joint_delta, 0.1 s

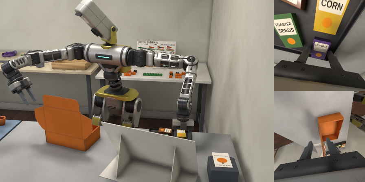R joints 85 44 -78 68 114 -84 -69, 543 -211 247, -2 54 -84, -100 -4 -1, 45. L joints 96 103 -128 98 78 -47 19, 282 561 32, 19 7 -98, -31 95 1, 59. Torso joints 432. Base. Camera 1627 872 853, -86 -37 -36, -39 92 0

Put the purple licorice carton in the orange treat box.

R500500500500500500500500 L465482504489508532507460
